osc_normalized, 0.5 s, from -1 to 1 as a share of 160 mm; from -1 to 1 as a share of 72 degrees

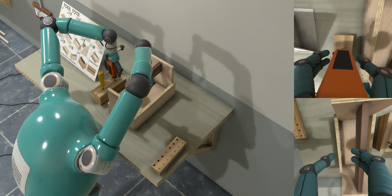R 467 96 223, 0 -1 -100, -30 95 -1, 40, tips 0 -29 145, 12 28 147, -12 28 147. L 410 332 142, -1 -1 -100, 24 -97 0, 67, tips 0 43 145, 12 -41 146, -12 -41 146. Base. Camera -136 -1044 1605, 31 58 -76, 86 -50 -3

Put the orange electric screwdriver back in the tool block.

[0.000, 0.000, 0.000, 0.000, 0.000, 0.000, 0.36, 0.000, 0.000, 0.000, 0.000, 0.000, 0.000, 0.000, 0.000, 0.000, 0.000, 0.000, 0.214, 0.000, 0.000, 0.000, -0.07, 0.000, 0.000, 0.000, 0.000, 0.000, 0.000, 0.000, 0.000, 0.000, 0.000, 0.000, 0.000]
